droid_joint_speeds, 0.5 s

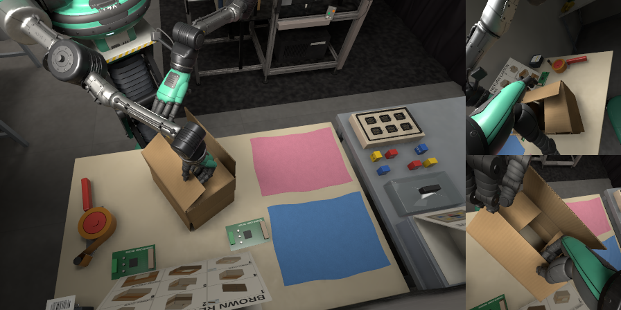R joints 76 -7 -59 18 63 -90 -80, 563 -68 1030, 1 -50 -86, -24 84 -49, 0, tips 15 38 124, 21 55 126, 4 51 124, -13 49 122, -28 52 110. L joints 59 41 -66 117 70 -65 0, 388 0 1104, 1 0 -100, -37 93 0, 96, tips 15 34 108, 21 -128 109, 4 -128 110, -13 -128 106, -30 -123 87. Torso joints 423. Base. Camera 906 -169 1711, -41 31 -86, 60 80 0

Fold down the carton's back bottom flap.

[0.02, -0.02, -0.30, 0.00, 0.23, 0.01, 0.06, 1.00, 0.000, 0.000, 0.000, 0.000, 0.002, 0.002, 0.000, 0.000, 0.000, 0.000, -0.002, -0.001, 0.000, 0.000, 0.000, 0.03, -0.06, 0.01, -0.16, 0.31, -0.05, -0.54, 0.00, 0.000, 0.000, 0.000, 0.000, 0.000, 0.000, 0.000, -0.002, -0.002, 0.000, -0.002, -0.002, 0.000, -0.002, -0.001, -0.002, 0.000, 0.000, 0.000]
